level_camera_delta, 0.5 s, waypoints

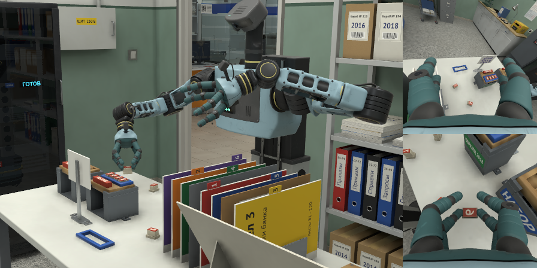R -261 497 1786, 13 73 -67, -98 1 -19, 24, tips 19 -20 131, 19 20 131, -19 20 132, -19 -21 132. L -20 219 1377, -91 38 -16, -30 -33 89, 112, tips 19 66 131, 19 -66 131, -19 -66 131, -19 66 131. Base. Camera 596, 0 21 98, 100 -1 0

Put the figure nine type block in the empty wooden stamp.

R486443475501517500501t500500500i500500500m500498500r500504499 L500500500500500500500
